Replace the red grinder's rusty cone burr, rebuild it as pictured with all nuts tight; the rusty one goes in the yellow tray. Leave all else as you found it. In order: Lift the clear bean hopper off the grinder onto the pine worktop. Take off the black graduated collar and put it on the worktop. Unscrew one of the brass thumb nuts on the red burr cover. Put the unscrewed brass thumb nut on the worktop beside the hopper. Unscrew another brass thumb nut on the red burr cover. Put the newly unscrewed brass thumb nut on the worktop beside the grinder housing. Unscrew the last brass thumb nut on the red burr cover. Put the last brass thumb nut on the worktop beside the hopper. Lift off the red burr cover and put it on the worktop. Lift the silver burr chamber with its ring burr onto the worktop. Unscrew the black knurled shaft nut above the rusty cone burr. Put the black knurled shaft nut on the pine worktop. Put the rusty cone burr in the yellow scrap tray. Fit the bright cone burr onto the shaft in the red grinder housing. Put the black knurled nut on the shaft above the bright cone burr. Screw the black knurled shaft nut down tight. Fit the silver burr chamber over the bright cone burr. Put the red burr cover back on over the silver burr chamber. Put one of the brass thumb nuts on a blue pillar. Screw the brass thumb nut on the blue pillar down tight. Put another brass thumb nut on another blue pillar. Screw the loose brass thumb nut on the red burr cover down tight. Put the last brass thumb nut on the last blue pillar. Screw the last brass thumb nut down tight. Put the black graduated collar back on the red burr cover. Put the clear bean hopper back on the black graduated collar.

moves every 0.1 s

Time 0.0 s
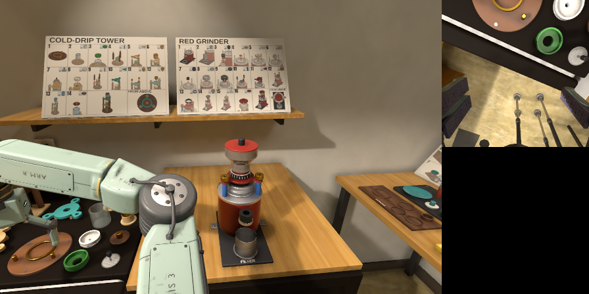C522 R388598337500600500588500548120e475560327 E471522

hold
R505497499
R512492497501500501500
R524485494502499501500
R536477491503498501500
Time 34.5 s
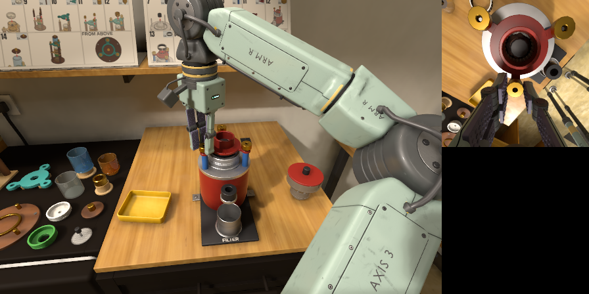C535 R489566348500600500574500432023e556542302 E499535

R500500500500439500500e500502502
R500500500500439500500e500500500
R500500500500438500500e500502501
R499500500500441500500e500503502
R499500500500457500500e500498499
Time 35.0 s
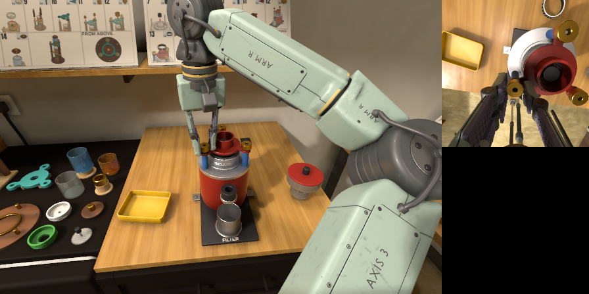C535 R489566349500600500594499535023e556544303 E499535

R500500500500480500510
R500500500500515500507e500489492
R500500500500544500500
R500500500500559500500e498472480
R500500500500561500500e498480485
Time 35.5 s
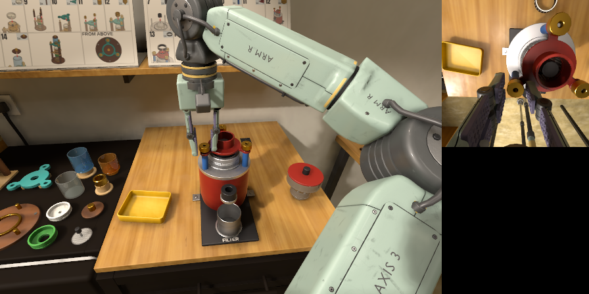C535 R489566349501600500599499512030e556536297 E499535

R500500500500561500500e499493494
R500500500500561501500e500498498
R500500500500561500500e501499499
R500500500500558500484e501504503
R500500500500542500500e501504503
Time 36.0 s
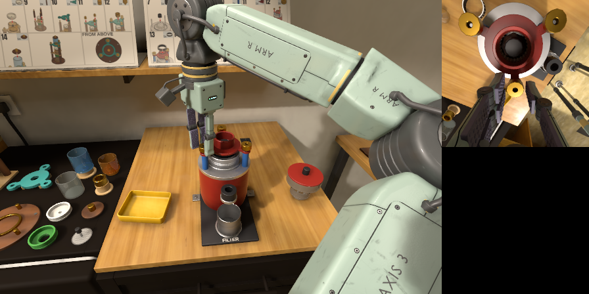C535 R489566349500600500546499411029e556534296 E499535

R500500500500520500500
R500500500500486500500
R500499500500456500500
R500499500500441500500
R500499500500439500500e500515511
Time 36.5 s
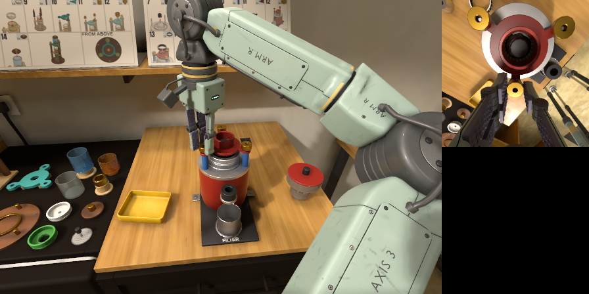C535 R489566348501600500573499432023e556541301 E499535

R500499500500438500500e500504503
R500499500500438500500e500502501
R500499500500438500500e500500500
R500499500500442500500e499505504
R500499500500457500500
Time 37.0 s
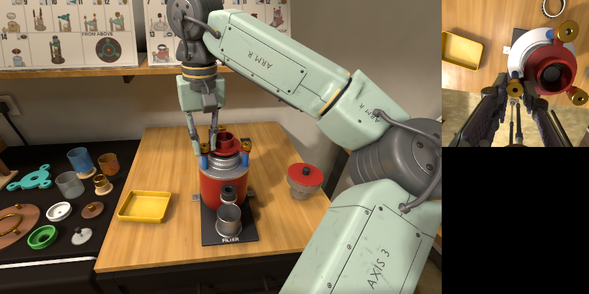C535 R489566349501600500594499535023e557544303 E499535

R500499500500480500510
R499499500500515500507
R499500500500544500500
R500500500500558500500e501474480
R501500500500562501500
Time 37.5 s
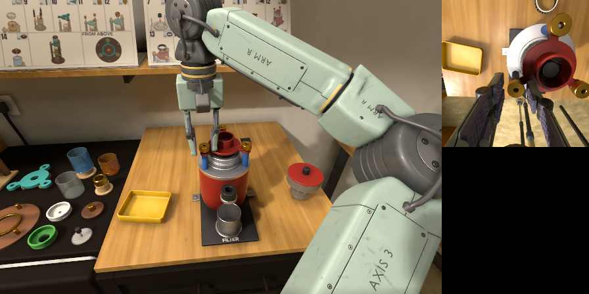C535 R489566349501600500600499502033e556539299 E499535

R500500500500562501500e499482486
R500500500500561500500e499491493
R500500500500562500500e500497497
R500500500500558500484e501502501
R500500500500541500500
